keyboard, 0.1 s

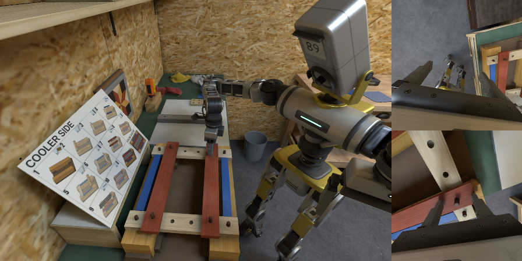R 65 578 652, 0 100 0, 26 0 96, 67. L 289 348 183, 0 100 0, -86 1 51, 110. Base. Camera 737, -1 60 80, 100 1 0

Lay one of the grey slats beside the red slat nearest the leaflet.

R> r3
